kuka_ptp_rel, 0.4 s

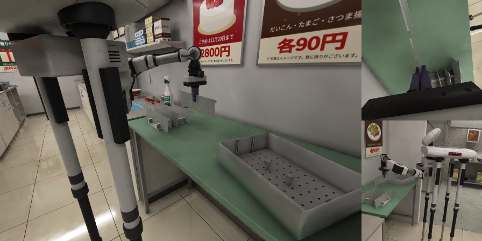R joints -46 104 76 114 -109 -97 49, 653 -98 189, 0 0 -100, -87 49 0, 2. Torso joints 632. Base. Camera -109 -502 376, 79 52 -33, 54 -84 -4

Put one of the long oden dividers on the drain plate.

PTP_REL {A1 13.95, A2 1.40, A3 0.72, A4 0.66, A5 -1.02, A6 1.86, A7 -12.57}
GRIP(0.0)
